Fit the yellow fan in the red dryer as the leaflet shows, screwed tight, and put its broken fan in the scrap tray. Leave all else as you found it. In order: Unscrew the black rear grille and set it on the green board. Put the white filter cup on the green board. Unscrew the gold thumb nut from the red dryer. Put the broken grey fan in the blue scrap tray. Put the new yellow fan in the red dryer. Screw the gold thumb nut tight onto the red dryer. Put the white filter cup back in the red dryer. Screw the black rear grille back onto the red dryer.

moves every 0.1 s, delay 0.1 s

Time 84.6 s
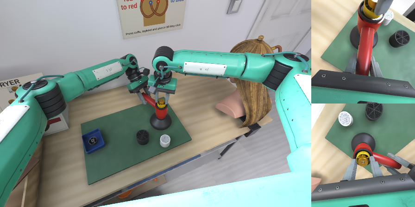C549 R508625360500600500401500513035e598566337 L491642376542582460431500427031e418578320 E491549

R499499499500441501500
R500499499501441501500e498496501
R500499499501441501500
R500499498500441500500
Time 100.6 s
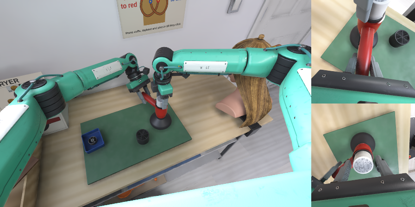C549 R508625360500600500531500405065e597561337 L491641376542582460431500427031e417578321 E491549

R496476494500493500500
R487480484500475500500
R479491474501460500513
R474505469500453500500
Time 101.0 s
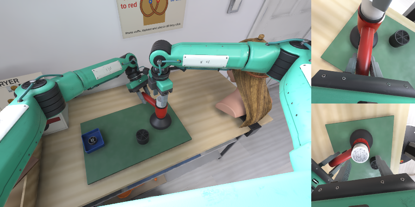C549 R504617356500600500553500415065e596557338 L491641376542582460431500427031e417578321 E491549

R473517467500450500500
R475525468500450500500e475510507
R477529471500450500500
R479533474500450500500
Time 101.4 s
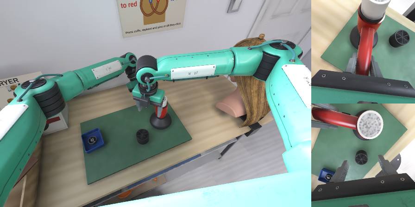C549 R493625342500600500596500474078e586559341 L491640376542582460431500427031e417577321 E491549

R482536477500451501500
R487537482500454501500
R491534488500460500500
R495527494500469500500
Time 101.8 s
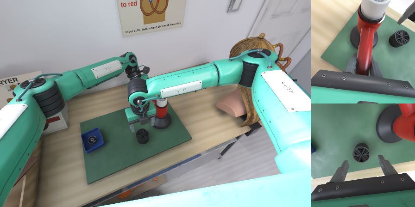C549 R486640334500600500590500543078e577566342 L491640376542582460431500427031e417577321 E491549

R498519497500478500500
R500509498500489500500
hold
hold
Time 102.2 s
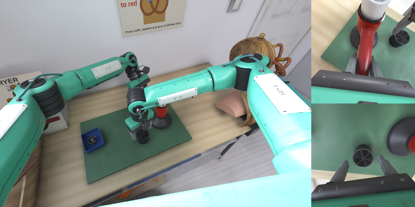C549 R485647333500600500575500566078e575570342 L491640376542582460431500427031e417577321 E491549

hold
hold
hold
R501499499
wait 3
R500510499 Le506498500
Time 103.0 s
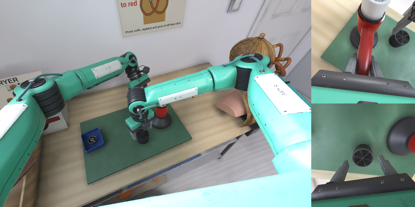C549 R486647333500600500576500565078e575570342 L491640376542582460431500427031e417577321 E491549

R500520499
R500523498
R500520498500500501490
R499510499
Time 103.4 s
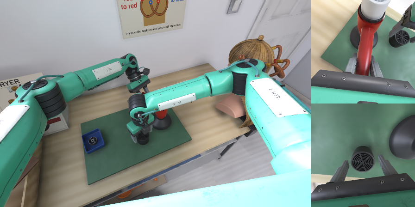C549 R486656333500600500576500565078e574575342 L491642376542582460431500427031e418578321 E491549

R500504499
hold
hold
R500499499500500500487
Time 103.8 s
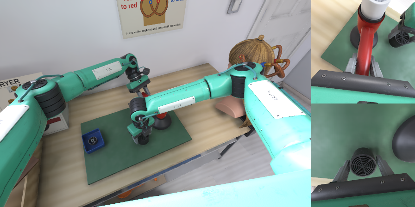C549 R486659333499600500576500565068e574577341 L491642376542582460431500427031e418578321 E491549

hold
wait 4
R500498500
R500489500500499500500
R500477500500497500500
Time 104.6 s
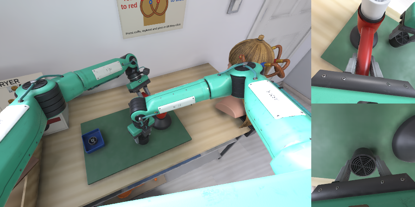C549 R486659333499600500576501565060e574577341 L491642376542582460431500427031e418578321 E491549

R501464500501495500500
R503455502500493499500
R505450505500492499500
R507448508500492500500
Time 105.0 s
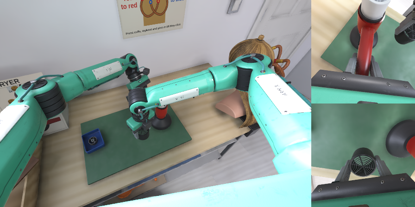C549 R486645334500600500571500571060e576569342 L491642376542582460431500427031e418578321 E491549

R510447511500491500500
R513450515500491500500
R517453520500492500500
R521457525500492499500
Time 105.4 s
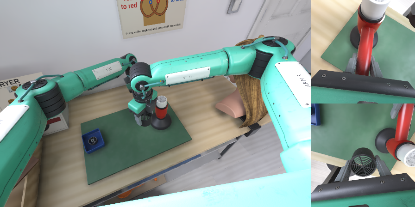C549 R490623339499600501561500579060e583556342 L491642376542582460431500427031e418578321 E491549

R525466531500491499500
R528477534500491500500e524489492
R527493533500493500500
R523508526500494500500
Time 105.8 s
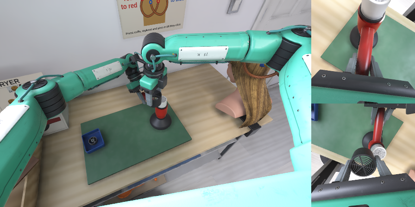C549 R501608352500600500550500587060e593549339 L491642376542582460431500427031e418578321 E491549

R514516516500495500500
R506516507501496500500
R501510501
hold
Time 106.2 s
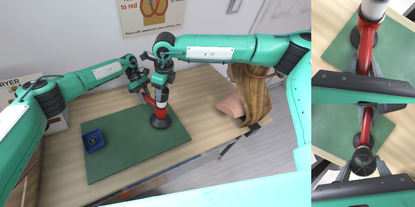C549 R508614360499600500543500590060e598552337 L491642376542582460431500427031e417578320 E491549

hold
hold
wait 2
R498499498
hold
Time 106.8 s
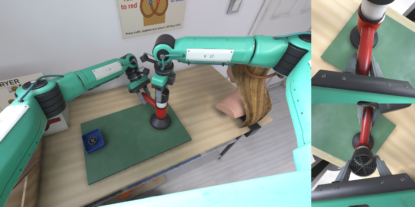C549 R508615360500600500543500590060e598552337 L491642376542582460431500427031e418578320 E491549

hold
hold
R500510499
R500520499
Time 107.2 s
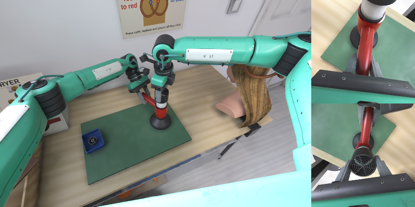C549 R508615360499600500543500590060e598552337 L491642376542582460431500427031e418578320 E491549

R500523499
R500519499
R500511498
R500504498500504500500
